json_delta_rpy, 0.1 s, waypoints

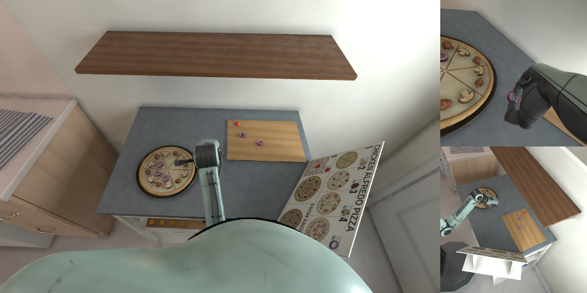R 467 280 59, 0 0 -100, 90 44 0, 12, tips 22 34 128, 24 77 131, 8 52 80, -13 50 71. Base. Head 26 54. Camera 96 32 772, 53 26 -81, 44 -90 0

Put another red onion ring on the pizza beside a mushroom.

{"arm": {"position": {"x": -48.5, "y": 57.4, "z": -1.9}, "rotation": {"roll": 0.0, "pitch": 0.2, "yaw": -4.9}, "grip": 0.09, "thumb": {"thumb_x": -0.1, "thumb_y": 0.9, "thumb_z": -1.3}, "index": {"index_x": 0.5, "index_y": -3.2, "index_z": -1.1}, "middle": {"middle_x": 0.0, "middle_y": 0.0, "middle_z": -0.1}, "ring": {"ring_x": 0.0, "ring_y": 0.0, "ring_z": 0.7}}, "base": {"forward": 1.1, "left": -0.1, "turn_left": 0.0}, "head": {"pan": -0.3, "tilt": 0.0}}
